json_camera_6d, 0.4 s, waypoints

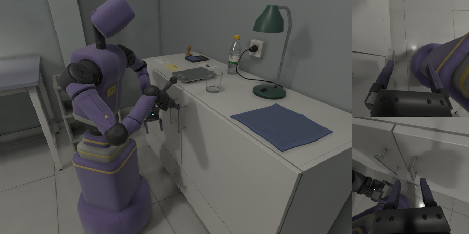R -12 -52 1026, 47 25 85, 79 31 -53, 40. L -116 72 1177, 19 98 -8, -95 16 -27, 68. Camera 679, 0 -87 -50
{"right": {"position": [-0.012, -0.052, 1.026], "rotation": [0.391, -0.919, 0.055, 0.793, 0.306, -0.526], "gripper": 0.040}, "left": {"position": [-0.116, 0.072, 1.177], "rotation": [0.253, -0.129, -0.959, -0.949, 0.158, -0.271], "gripper": 0.068}}

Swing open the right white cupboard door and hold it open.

{"right": {"position": [-0.011, -0.042, 1.032], "rotation": [0.388, -0.920, 0.056, 0.794, 0.302, -0.528], "gripper": 0.040}, "left": {"position": [-0.115, 0.083, 1.183], "rotation": [0.253, -0.128, -0.959, -0.949, 0.158, -0.272], "gripper": 0.068}}
